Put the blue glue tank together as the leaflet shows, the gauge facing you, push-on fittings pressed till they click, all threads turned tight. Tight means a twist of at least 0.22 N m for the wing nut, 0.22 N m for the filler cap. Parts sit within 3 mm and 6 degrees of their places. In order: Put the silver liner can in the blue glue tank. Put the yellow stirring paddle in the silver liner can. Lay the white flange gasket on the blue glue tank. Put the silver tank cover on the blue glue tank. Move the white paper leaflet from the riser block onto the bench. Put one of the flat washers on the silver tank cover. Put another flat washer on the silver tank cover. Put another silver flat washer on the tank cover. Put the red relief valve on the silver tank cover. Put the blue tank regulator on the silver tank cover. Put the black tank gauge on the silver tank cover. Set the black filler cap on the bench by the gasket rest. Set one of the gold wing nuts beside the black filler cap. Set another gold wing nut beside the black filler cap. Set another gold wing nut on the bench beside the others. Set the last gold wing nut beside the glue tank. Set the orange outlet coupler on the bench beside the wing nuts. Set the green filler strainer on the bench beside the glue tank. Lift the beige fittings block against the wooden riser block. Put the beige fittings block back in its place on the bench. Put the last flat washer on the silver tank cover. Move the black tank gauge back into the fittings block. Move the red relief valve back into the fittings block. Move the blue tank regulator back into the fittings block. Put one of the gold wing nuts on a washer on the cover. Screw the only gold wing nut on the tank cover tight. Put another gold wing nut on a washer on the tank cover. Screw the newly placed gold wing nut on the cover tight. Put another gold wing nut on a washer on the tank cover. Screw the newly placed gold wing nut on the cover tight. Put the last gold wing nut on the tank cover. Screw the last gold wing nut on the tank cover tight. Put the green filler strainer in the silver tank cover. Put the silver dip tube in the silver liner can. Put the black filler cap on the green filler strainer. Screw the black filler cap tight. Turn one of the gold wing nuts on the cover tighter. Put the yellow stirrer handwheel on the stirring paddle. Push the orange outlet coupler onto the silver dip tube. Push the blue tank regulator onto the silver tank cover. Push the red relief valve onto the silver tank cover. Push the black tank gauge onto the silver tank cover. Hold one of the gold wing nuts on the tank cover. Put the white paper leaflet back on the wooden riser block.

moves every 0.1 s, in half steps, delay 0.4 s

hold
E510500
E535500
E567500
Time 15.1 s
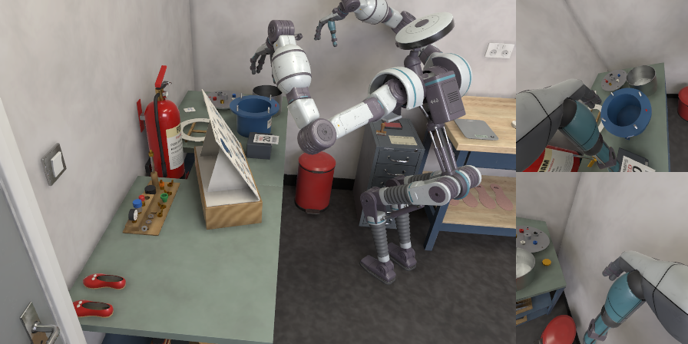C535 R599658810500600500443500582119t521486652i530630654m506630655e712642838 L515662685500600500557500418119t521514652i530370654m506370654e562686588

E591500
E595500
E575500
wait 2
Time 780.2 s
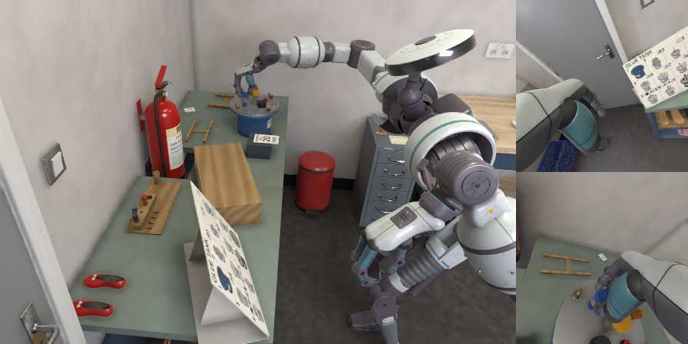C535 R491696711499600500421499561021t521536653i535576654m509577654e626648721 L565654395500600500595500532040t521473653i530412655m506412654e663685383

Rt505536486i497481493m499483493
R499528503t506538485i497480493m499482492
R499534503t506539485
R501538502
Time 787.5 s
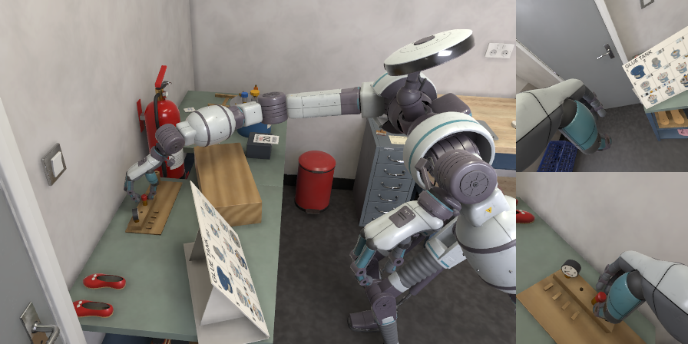C535 R400733554499600499402499481028t522534653i534582655m509582655e521674626 L564654395500600500595500532040t521473653i530412655m506412654e662685383

Rt500504500i500495500m500494500
Rt500504500i500495500m500494500
Rt500499500i500499500m500494500
Rt500504499i499498499m500498499
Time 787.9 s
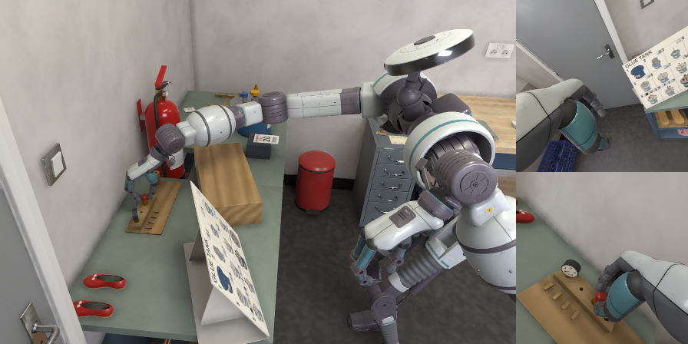C535 R400733554499600499402499481021t522537653i534578655m509578655e521674626 L564654395500600500595500532040t521473653i530412655m506412654e663685383

Rt501510497i499496499m499497498
Rt501515496i499494498m499497497
Rt501511497i499495499
Rt500511497i499494498m500496498
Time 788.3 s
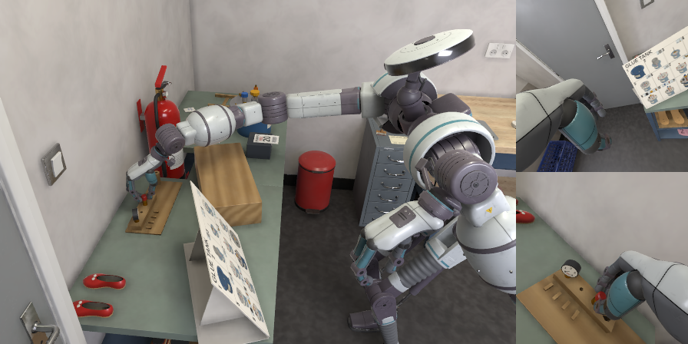C535 R400733554499600499402499481015t522539654i534574655m509573655e521674626 L564654395500600500595500532040t521473653i530412655m506412654e663685383

hold
Rt501511497i499493498m500495498
hold
R500496500
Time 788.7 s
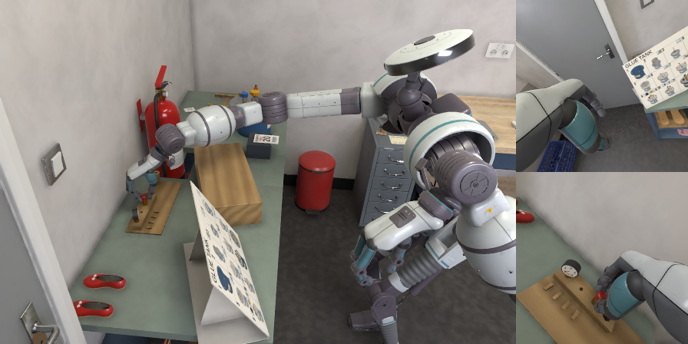C535 R400733554499600499402499481013t522541653i534574655m509572654e521674626 L564654395500600500595500532040t521473653i530412655m506412654e663685383

R501474502t502512497
R505450504e497472515
R523434521500502500500
R545436541500506500500t502513497i498493498
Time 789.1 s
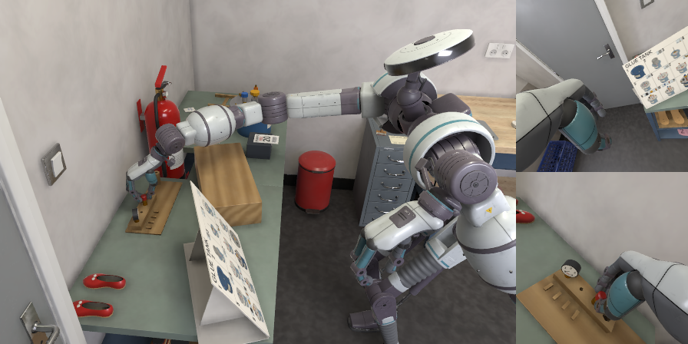C535 R400733554499600499402499481012t521541653i534574655m509572654e521674626 L564654395500600500595500532040t521473653i530412655m506412654e663685383

R562442564500508500500t502513496i498492497m500494498
R573448574499508498500t502514496
R578456580501510497500e545480610
R581460581501510497500e546476605
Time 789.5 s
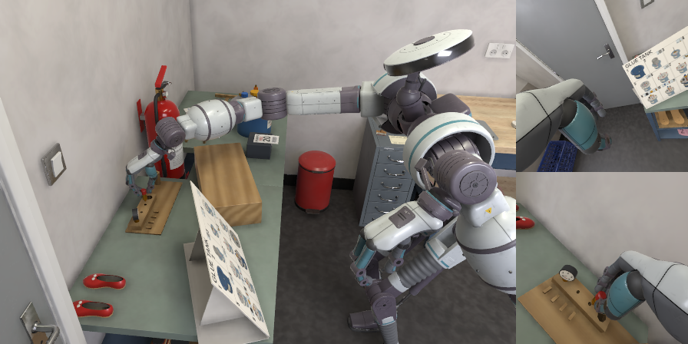C535 R402725555499600500402499482012t521541653i534574655m509572654e521670630 L564655395500600500595500532040t521473653i530412655m506412654e662685383

R581462581501510497500
R580466584498512496500
R578466585498514496500
R578468587501514497500
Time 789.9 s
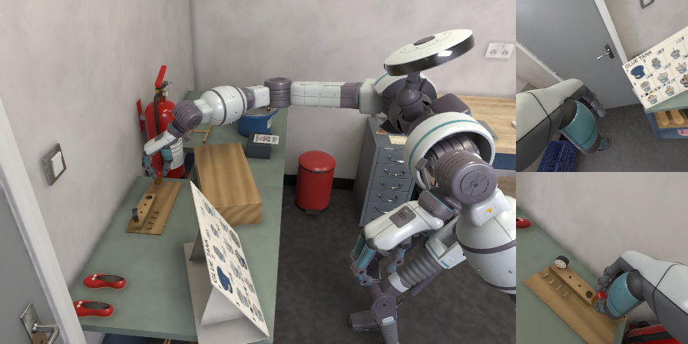C535 R416714570498600500401498488012t521541653i534574655m509572655e528667651 L564654395500600500595500532040t521473653i530412655m506412654e662685383

R578468587501516497500e562480580
R576468588501518497500e565476576
R576468588501518497500e567478573
R575470591501520497500e570482569
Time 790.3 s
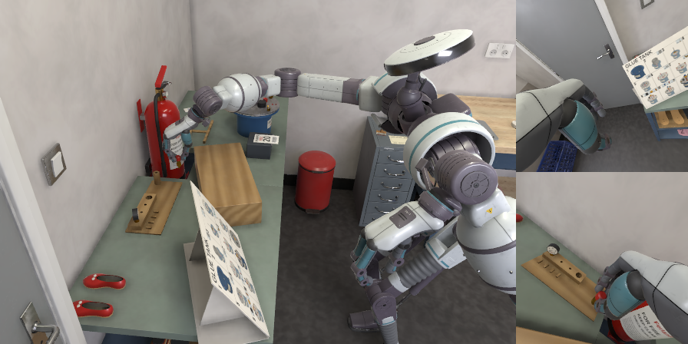C535 R432706586498600499400498496012t521541653i534574655m509572655e539664671 L564654395500600500595500532040t521473653i530412655m506412654e662685383

R573472592501522497500e572482565
R572470593501522497500
R572470593501522497500
R572472593501522497500
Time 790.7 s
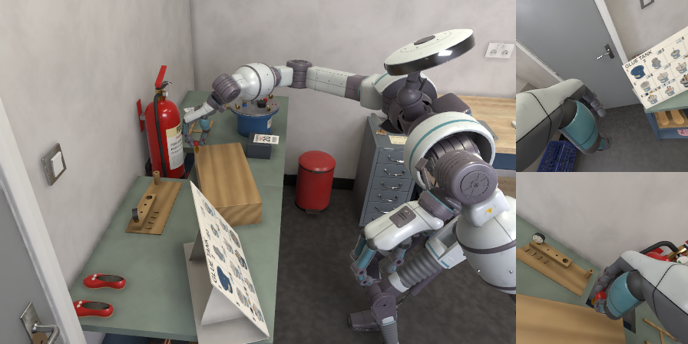C535 R448700604498600500400498508012t521541653i534574655m509572655e553660687 L564654395500600500595500532040t521473653i530412655m506412654e663685383

R570474594501524497500
R569474597499524498500
R567476598499524498500e586478544
R566476599501522497500
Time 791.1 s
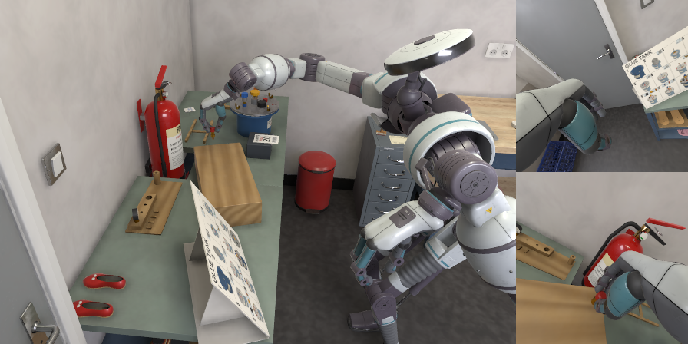C535 R461695620499600500402499521012t521541653i534574655m509572655e568657700 L564654395500600500595500532040t521473653i530412655m506412654e663685383

R564476600501522497500
R562478601501522497500
R560480602502520499500
R559482602502518499500
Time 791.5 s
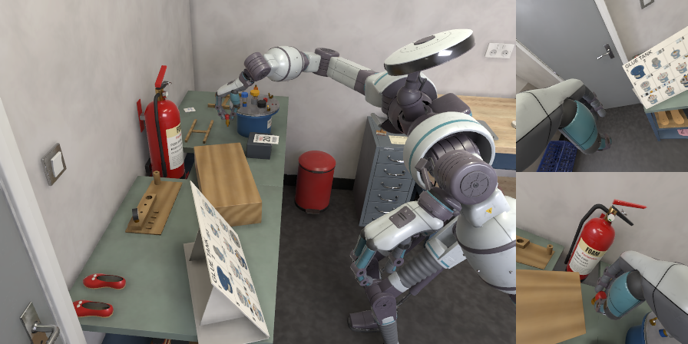C535 R477689642499600500408499539012t521541653i534574655m509572655e586654710 L564654395500600500595500532040t521473653i530412655m506412654e663685383

R558484605499518498500
R555486604499516498500
R553488605502516499500
R552492606502514499500
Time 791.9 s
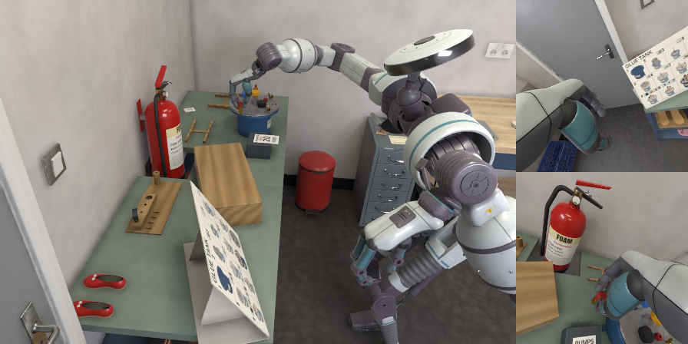C535 R489684662499600500415499552012t521541653i534574655m509572655e604651717 L564654395500600500595500532040t521473653i530412655m506412654e663685383

R551494609502512499500e583494507
R547498611500512500500e581494501
R543504611500510500500e575494500
R540514610502510499500e567492497
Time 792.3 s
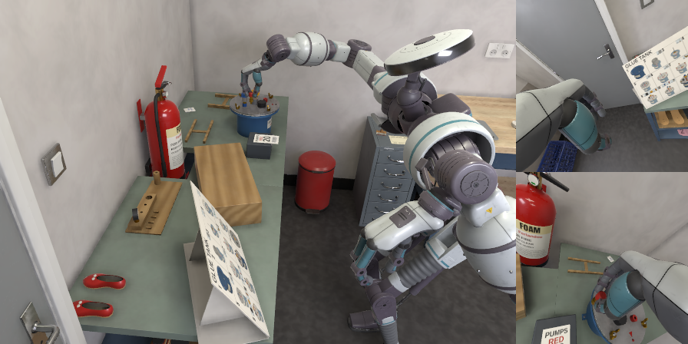C535 R501682683500600500421500562012t521541653i534574655m509572655e623648721 L564654395500600500595500532040t521473653i530412655m506412654e663685383

R534524607503508501500e557496496
R529538598500508500500
R518546570500506500500
R510552538500504500500
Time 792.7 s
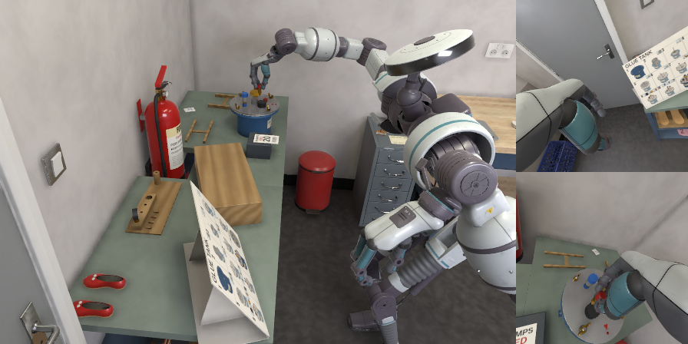C535 R511682706500600500427500568012t521541653i534574655m509572655e640646721 L564654395500600500595500532040t521473653i530412655m506412654e662685383

R501534511
hold
hold
hold
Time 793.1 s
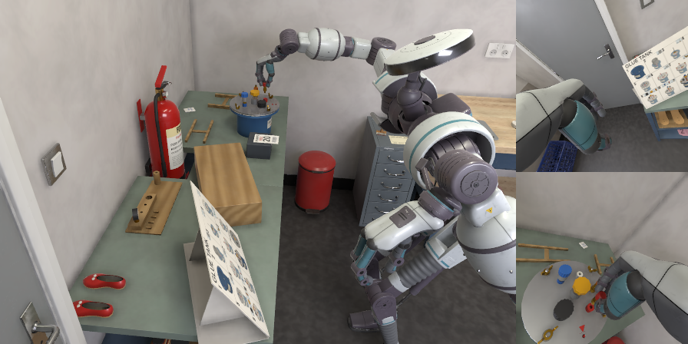C535 R516687724501600500430501572012t521541653i534574655m509572655e650645721 L564654395500600500595500532040t521473653i530412655m506412654e663685383

R504502498
R504506495
R504510495
R502510499
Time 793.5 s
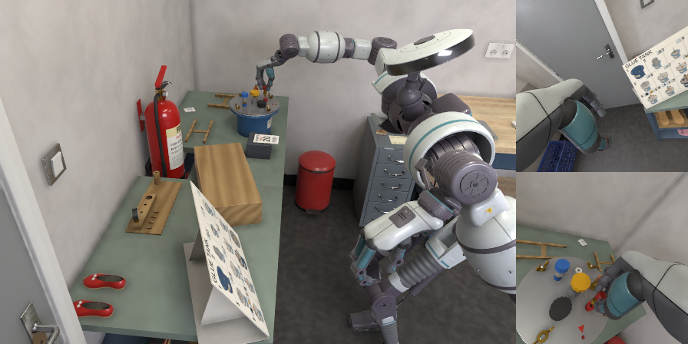C535 R517693727500600500431500572012t521541653i534574655m509572655e651645720 L564654395500600500595500532040t521473653i530412655m506412654e663685383

R499510503
R499510503
R499510503
R499508503
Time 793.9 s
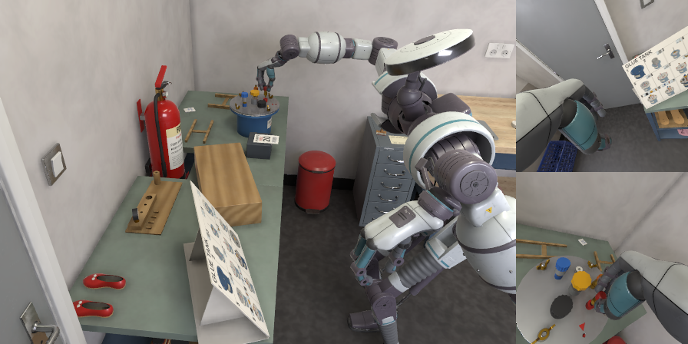C535 R517694726500600500431500572012t521541653i534574655m509572655e651644720 L564654395500600500595500532040t521473653i530412655m506412654e663685383

R500508500
hold
R500506500t503514496
hold
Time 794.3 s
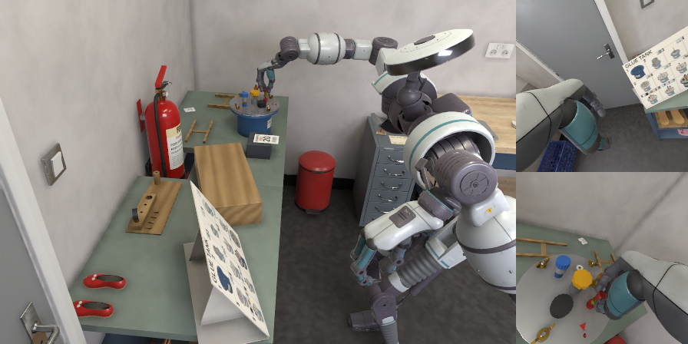C535 R517696727500600500431500572012t521541653i534574655m509572655e651644720 L564654395500600500595500532040t521473653i530412655m506412654e663685383

hold
hold
R500508500t504523492i498487495m499490495
R500512500t505533487i497482493m499485493
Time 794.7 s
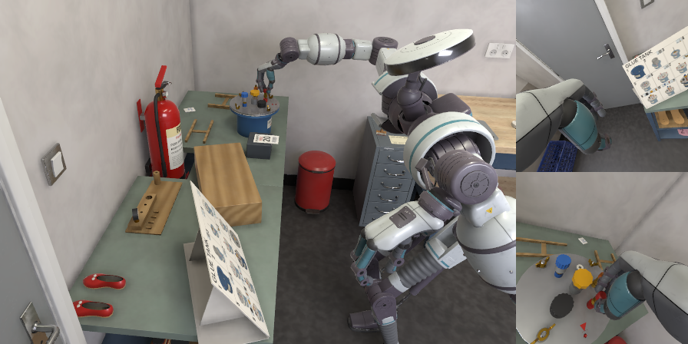C535 R517697727500600500431500572012t521541653i534574655m509572655e651644720 L564654395500600500595500532040t521473653i530412655m506412654e663685383

R500516500t505534486
R500516500i496481493
R500518500
R500520500
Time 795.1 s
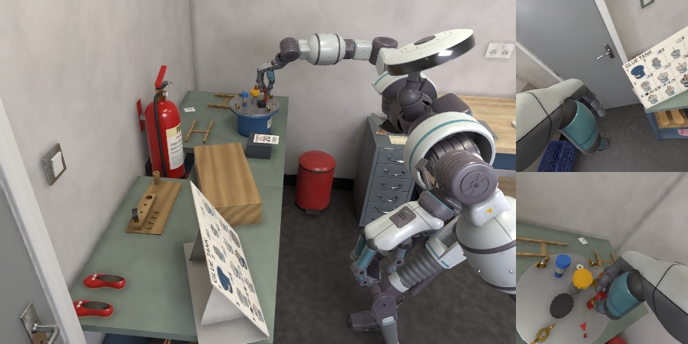C535 R517697727500600500431500572012t522541653i534574655m509572654e651644720 L564654395500600500595500532040t521473653i530412655m506412654e663685383

R500520500
R498518501
R498518501
hold
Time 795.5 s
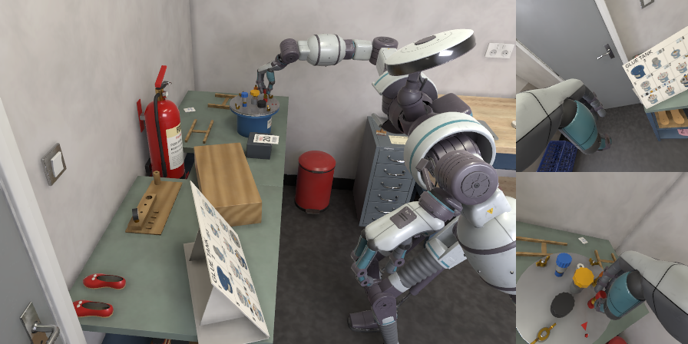C535 R517698727500600500431500572010t522542653i535574655m509571654e651644720 L565654395500600500595500532040t521473653i530412655m506412654e663685383

R499518503
hold
hold
R498518501
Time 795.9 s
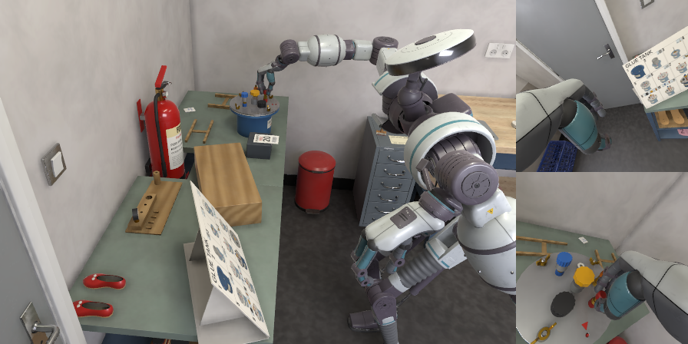C535 R518699727500600500431499572010t522542653i535573655m509571654e652644720 L565655395500600500595500532040t521473653i530412655m506412654e663685383

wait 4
R498508501
R498500501t504526491i497486495m499489496
R498500501t501509498i499495499m499496499
Rt500500499i500501500m500500499
Rt500500499m500501500
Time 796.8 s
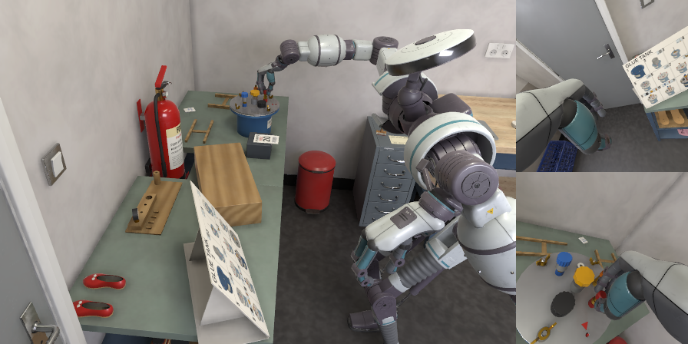C535 R518699727499600500431499572010t522542653i535573655m509571654e652644720 L565655395500600500595500532040t521473653i530412655m506412654e663685383

Rt500500499i500501500
Rt501500500i500501500m500501500
Rt500498500i500503500m500503500
Rt500496500i499505499m500508499
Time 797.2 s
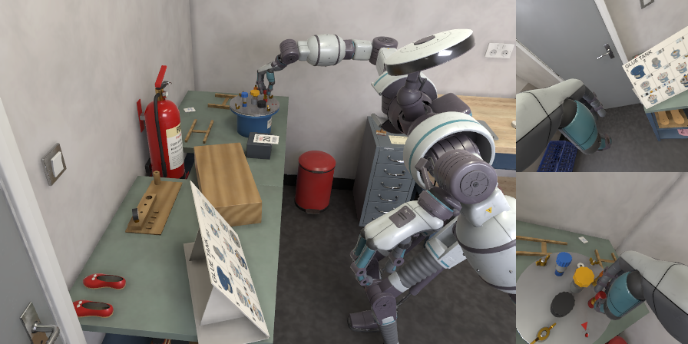C535 R517698727500600500431500572012t522541653i535574655m509572655e652644720 L564654395500600500595500532040t521473653i530412655m506412654e663685383

Rm500508500
Rt500498500i499502500m500505500
R500496500t500500501m500501501
R500474500
R494448494t500498500i500502500m500502500
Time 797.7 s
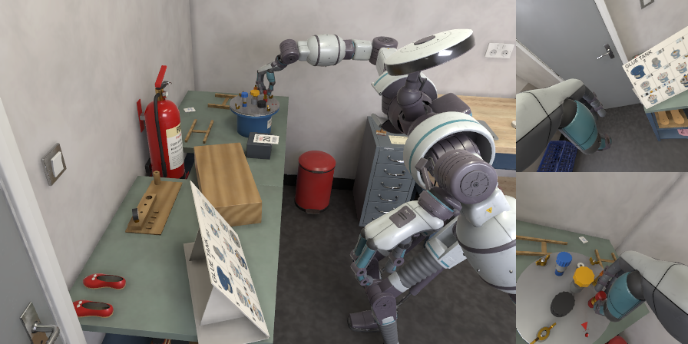C535 R517699727500600500431500572019t522538653i535578655m509575654e652644720 L564654395500600500595500532040t521473653i530412655m506412654e663685383

R483436473500498500500t500496500i500504500m500504500
R468440449500494500500i500504500
R455456427500492500500
R445470412500492500500
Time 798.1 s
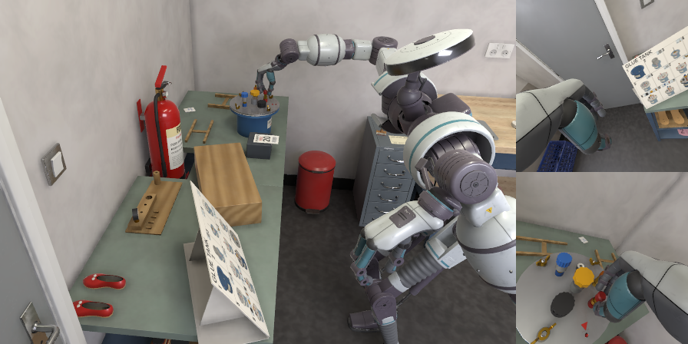C535 R517698727500600500431500572024t522536653i534580655m509580654e651644720 L564654395500600500595500532040t521473653i530412655m506412654e663685383

R441482405500492500500
R440490403500492500500
R440496403499492498500
R440500403499490498500
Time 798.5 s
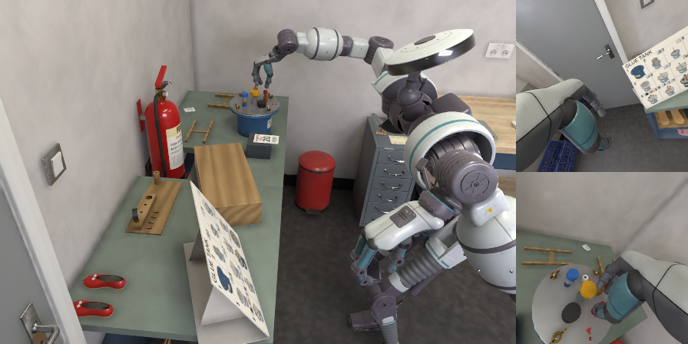C535 R512685718500600500429500570031t521532653i534584655m509584655e644644721 L564654395500600500595500532040t521473653i530412655m506412654e663685383

R440502403500488500500
R440506403500488500500
R440508403500488500500
R440510403500486500500e412510480
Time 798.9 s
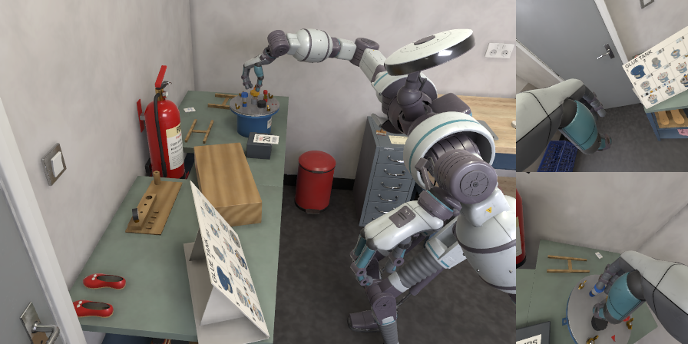C535 R500682698500600500425500566032t521532653i534584655m509584655e627647721 L564654395500600500595500532040t521473653i530412655m506412654e663685383

R442512402500484500500e417504477
R442510402498484501500
R442514402498482501500
R441516405500482500500
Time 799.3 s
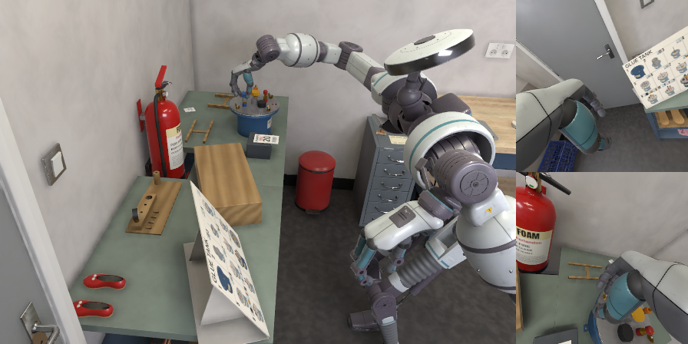C535 R488683678500600500420500559032t521532653i534584655m509584655e608651718 L564654395500600500595500532040t521473653i530412655m506412654e663685383

R441516405500482500500
R440516403498482501500
R442516402499480503500e423510456
R443518404501480502500e428508455
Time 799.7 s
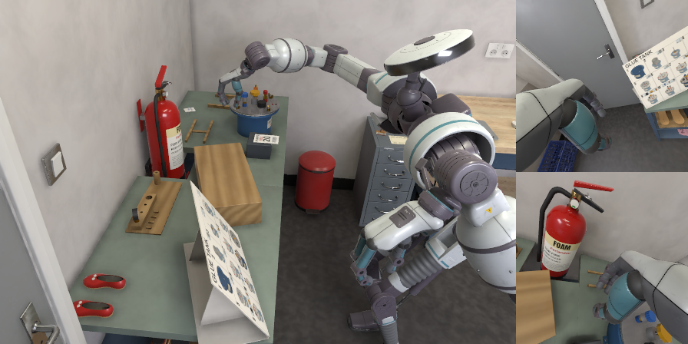C535 R475685658501600500413501550032t521532653i534584655m509584655e591652713 L564654395500600500595500532040t521473653i530412655m506412654e662685383

R443516404501480502500e427508451
R443520404498480501500e431514449
R441518405498480501500e431512444
R442520406498480501500e434514443
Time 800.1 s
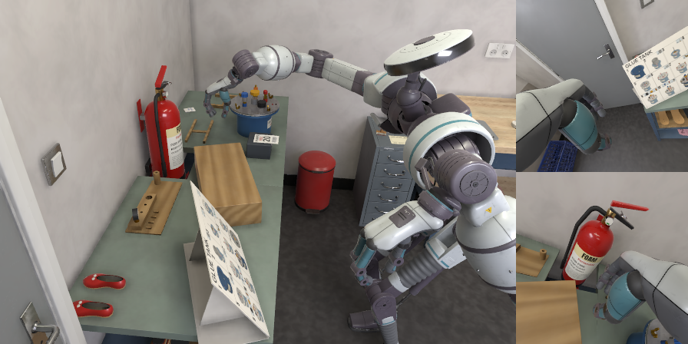C535 R465688641501600500408501540032t521532653i534584655m509584655e574655704 L564654395500600500595500532040t521473653i530412655m506412654e662685383

R441518405498480501500e434512438
R443518404499482503500e437510434
R443522404501482502500e435510428
R443520404501482502500e439510426
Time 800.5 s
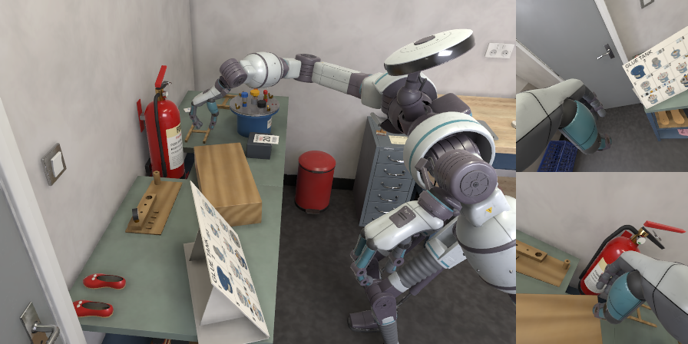C535 R451692619501600500403501524032t521532653i534584655m509584655e559657693 L564654395500600500595500532040t521473653i530412655m506412654e662685383

R441522405498484501500e442512424
R441520405498486501500e445508421
R442522406499486503500
R443522404499486503500
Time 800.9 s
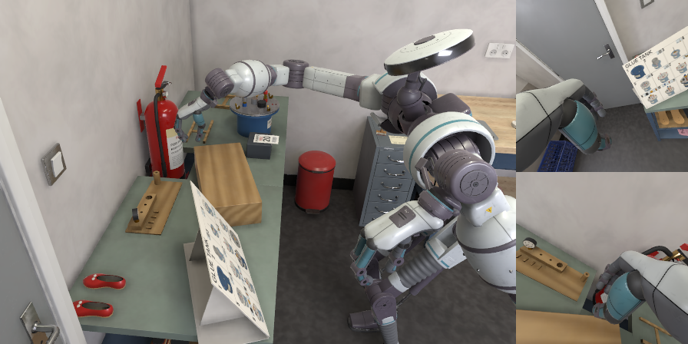C535 R439696599501600500401501511032t521532653i534584655m509584655e545659679 L564654395500600500595500532040t521473653i530412655m506412654e663685383

R443522404499488503500
R441522405498488501500
R442526406499490503500e460504403
R442526406499492503500e466502400
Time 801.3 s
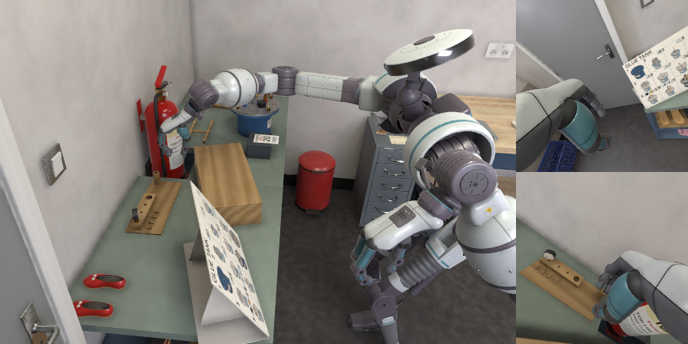C535 R427700579501600500400501500032t521532653i534584655m509584655e533661662 L564654395500600500595500532040t521473653i530412655m506412654e662685383

R444526405499492503500e469504394
R443530408501492502500e473506385
R444536410501492502500e477506380
R447540415499494503500e485508381
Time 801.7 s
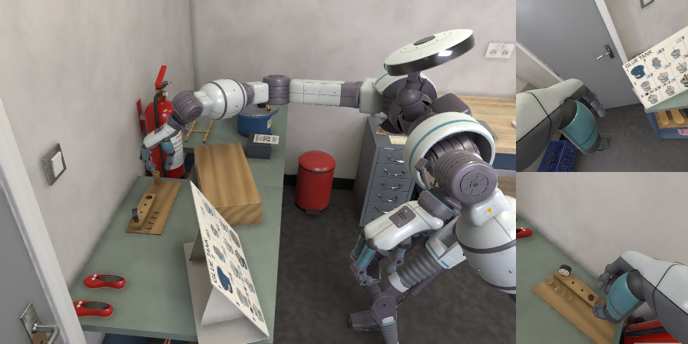C535 R415705560502600500400502491032t521532653i534584655m509584655e524663642 L564654395500600500595500532040t521473653i530412655m506412654e662685383

R460546435499496503500
R474542462499496503500
R488530486
hold
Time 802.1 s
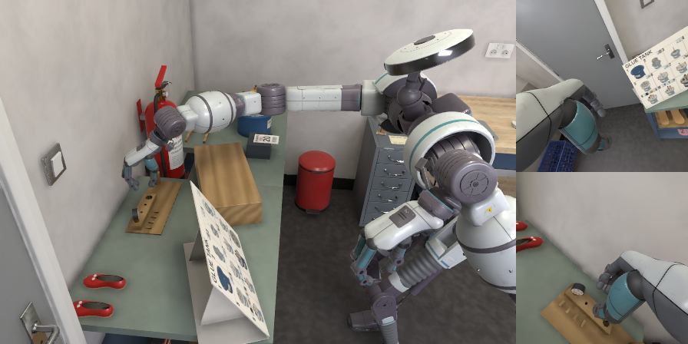C535 R404711540502600500401502485032t521532653i534584655m509584655e518663618 L564654395500600500595500532040t521473653i530412655m506412654e663685383

R499500503
hold
R500504500
R497518499501498502500
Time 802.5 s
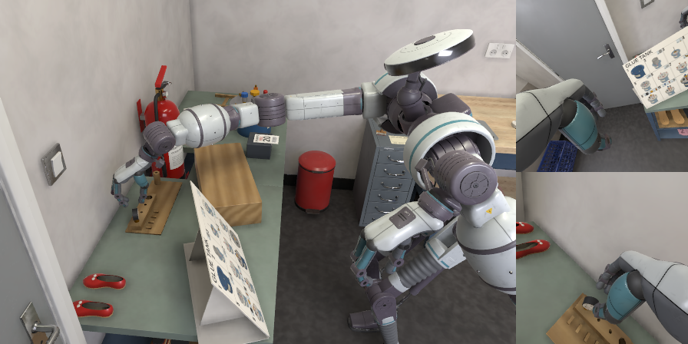C535 R398719531502600500402502482032t521532653i534584655m509584655e517666603 L564655395500600500595500532040t521473653i530412655m506412654e663685383

R496534497
R496546497501498502500
R499546498
R500542500500498500500
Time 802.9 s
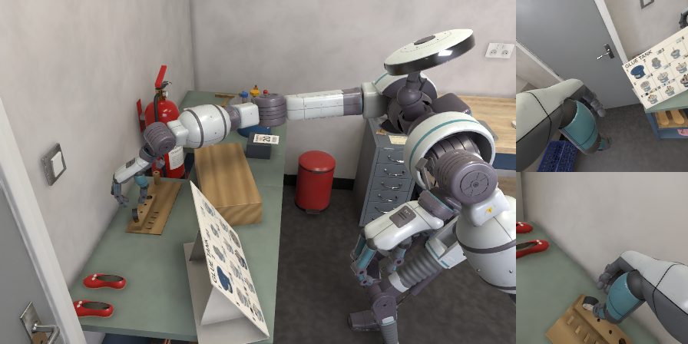C535 R398719531501600500402501482032t521532653i534584655m509584655e517666603 L564654395500600500595500532040t521473653i530412655m506412654e663685383

R500530500
R500516500
hold
R500500500
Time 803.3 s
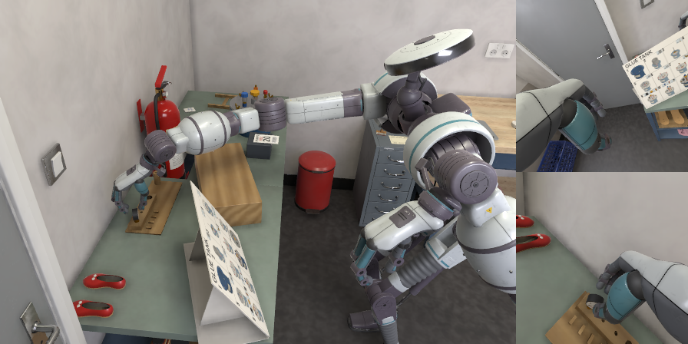C535 R397728530500600500402500481032t521532653i534584655m509584655e518670602 L564654395500600500595500532040t521473653i530412655m506412654e663685383

Rt500503500i500498500m500498500
Rt500507500i500495500m500495500
Ri500495500m500495500
Rt500506500i500495500m500495500
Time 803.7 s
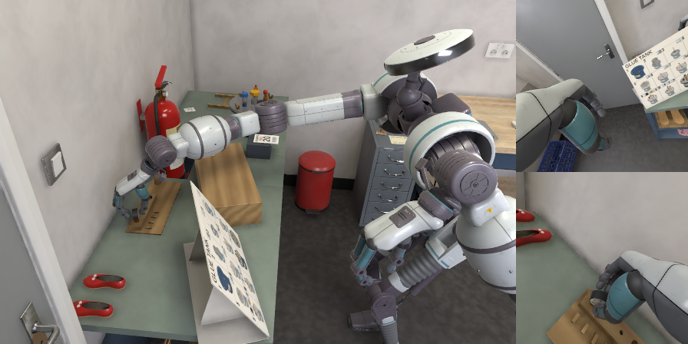C535 R397732530500600500402500480032t521532653i534584655m509584655e518672601 L564654395500600500595500532040t521473653i530412655m506412654e663685383

Rt500505500i500494500m500495500
Rt500505500i500495500m500495500
Rt500500499i500494500m500495500
Rt500503499i500498499m500499499
Rt500509497i499497498m500497498
